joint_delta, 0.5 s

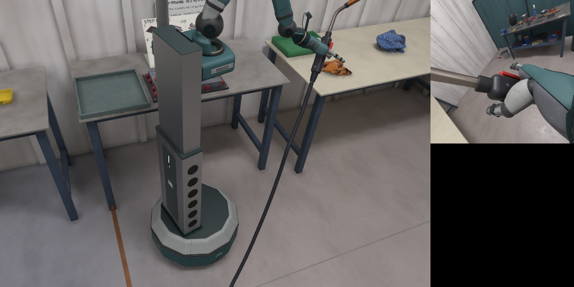R joints 34 19 138 -37 85, 517 -263 1338, 89 13 -44, 2 -97 -25, 65, tips 18 11 125, 26 141 99, 6 41 98. Torso joints 966. Base. Camera -712 -1106 2044, 44 58 -68, 82 -57 5

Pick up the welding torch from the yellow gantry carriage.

R505489495526487496t501502500m500497497 B500500571
